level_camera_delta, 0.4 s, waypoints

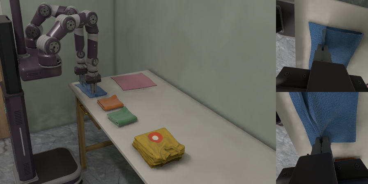R -278 834 1786, 0 100 0, 87 0 50, 7. L -382 834 1939, 0 100 0, 87 0 49, 3. Base. Camera 1648, 1 42 91, 100 -3 0

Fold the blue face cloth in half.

R499502499500500500501 L499503499500500500498 B500500500
